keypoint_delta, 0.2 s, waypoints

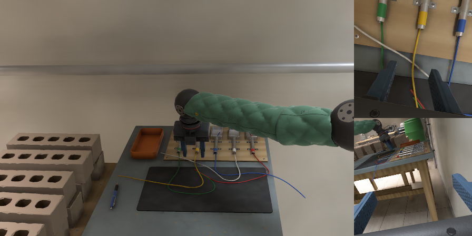R 844 613 1469, -100 7 2, 2 3 100, 110. L 24 677 1301, 5 95 30, 99 0 -17, 48. Camera 1544, -2 39 92, 100 5 0

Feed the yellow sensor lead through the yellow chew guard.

R500500500500500499500500499 L500500500501500499501501499
